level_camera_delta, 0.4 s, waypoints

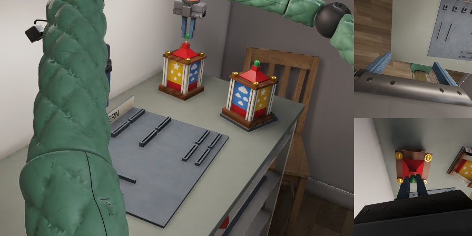R 79 475 1512, 0 100 0, 94 0 -35, 17. L -144 369 664, 0 100 0, 52 0 85, 110. Base. Camera 709, 4 48 87, 100 -8 0

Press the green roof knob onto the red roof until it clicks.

R499500499500500500483 L500500500 B500500500
